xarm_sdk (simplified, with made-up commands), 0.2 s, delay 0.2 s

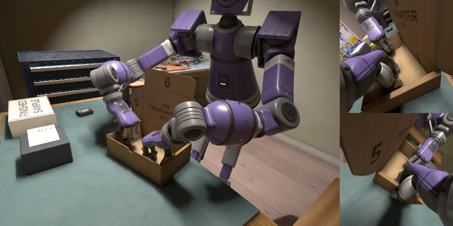R 513 -139 43, 1 -14 -99, -2 99 -14, 13, tips 16 32 124, 23 60 124, 7 60 124, -10 44 57. L 524 18 29, -8 -4 -100, -1 100 -4, 22, tips 14 -30 123, 24 -67 125, 6 -67 125, -10 -40 66. Base. Camera 917 334 419, -74 -53 -41, -60 80 5
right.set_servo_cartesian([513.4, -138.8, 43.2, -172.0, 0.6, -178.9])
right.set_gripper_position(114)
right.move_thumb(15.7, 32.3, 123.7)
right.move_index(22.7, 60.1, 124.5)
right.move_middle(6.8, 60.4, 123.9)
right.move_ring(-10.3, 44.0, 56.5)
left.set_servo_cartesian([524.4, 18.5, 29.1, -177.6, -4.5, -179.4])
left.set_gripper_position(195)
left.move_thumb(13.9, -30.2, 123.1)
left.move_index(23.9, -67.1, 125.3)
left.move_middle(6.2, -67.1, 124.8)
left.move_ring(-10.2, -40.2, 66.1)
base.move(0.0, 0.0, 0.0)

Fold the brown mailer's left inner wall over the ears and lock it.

right.set_servo_cartesian([514.8, -145.4, 28.2, -173.0, 0.1, -179.4])
right.set_gripper_position(0)
right.move_thumb(19.9, 67.2, 106.7)
right.move_index(20.7, 45.6, 118.6)
right.move_middle(5.8, 46.0, 117.0)
right.move_ring(-9.9, 42.5, 57.1)
left.set_servo_cartesian([524.9, 20.9, 19.6, -177.8, -4.8, -179.5])
left.set_gripper_position(342)
left.move_thumb(12.7, -13.1, 126.1)
left.move_index(23.9, -67.3, 125.3)
left.move_middle(6.3, -67.7, 125.1)
left.move_ring(-10.2, -40.2, 66.2)
base.move(-0.1, 0.1, 0.0)
